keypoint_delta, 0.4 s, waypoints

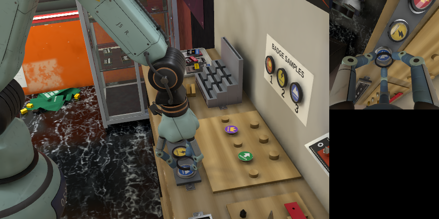R -2 580 669, 9 100 1, 99 -9 15, 42, tips 0 -29 147, 25 14 147, -26 15 147. Base. Camera 629, -5 54 84, 100 9 0

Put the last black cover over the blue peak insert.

R500515501513499502485502499t500502499i498498499m503498499 B500500500
